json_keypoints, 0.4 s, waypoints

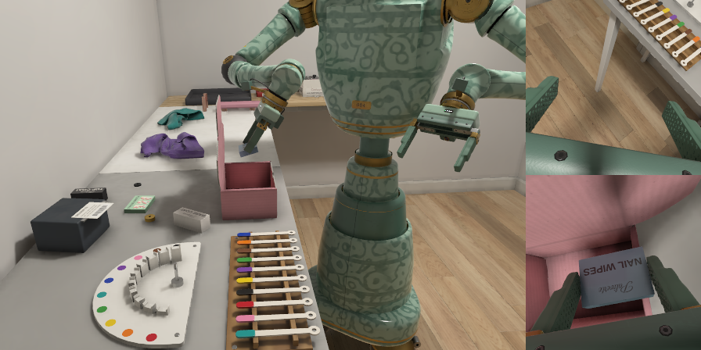R 457 -197 143, 37 -39 -84, -77 -63 -5, 69. L 452 268 185, 75 -15 -64, -18 -98 2, 110. Base. Camera 1295 428 468, -76 -53 -37, -56 83 -2
{"right": {"points": [413.1, -149.8, 244.5, 491.7, -168.9, 145.4, 423.0, -224.8, 141.3]}, "left": {"points": [362.1, 286.0, 262.7, 440.3, 204.2, 186.5, 463.8, 332.0, 184.2]}, "base": [0.0, 0.0, 0.000]}

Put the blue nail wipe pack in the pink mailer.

{"right": {"points": [462.0, -118.6, 244.1, 533.4, -140.5, 140.7, 464.2, -193.2, 140.5]}, "left": {"points": [361.9, 286.1, 262.8, 440.1, 204.2, 186.6, 463.7, 332.0, 184.2]}, "base": [0.2, -0.2, 0.000]}
